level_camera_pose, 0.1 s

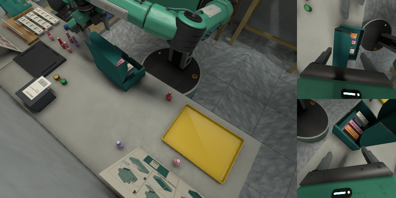R -309 627 671, 52 77 -36, 7 -46 -89, 91. L -216 492 561, 4 100 4, 69 -6 72, 90. Base. Camera 752, -1 89 46, 100 1 0
R423657418552577464507454411091 L446623390504600504569494572090 B500500500

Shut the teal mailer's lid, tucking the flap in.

R423658422541586469540452422100 L445633389504600505569494572090
